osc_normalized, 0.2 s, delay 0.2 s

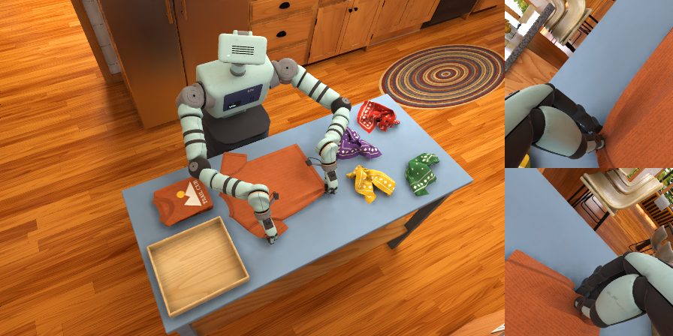R 723 -155 852, 0 0 -100, 100 -3 0, 0, tips 15 38 101, 19 50 105, 4 47 104. L 645 167 853, 0 0 -100, -100 4 0, 0, tips 12 -32 105, 18 -42 106, 2 -40 104. Base. Camera 1153 -480 2098, -50 27 -82, 44 90 3

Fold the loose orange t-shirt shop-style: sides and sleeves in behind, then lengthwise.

[-0.032, 0.002, 0.058, 0.000, 0.000, 0.000, 1.00, 0.000, 0.000, 0.000, 0.000, 0.000, 0.000, 0.000, 0.000, 0.000, -0.012, 0.001, 0.031, 0.000, 0.000, 0.000, 1.00, 0.000, 0.000, 0.000, 0.000, 0.000, 0.000, 0.000, 0.000, 0.000, 0.000, 0.000, 0.000]
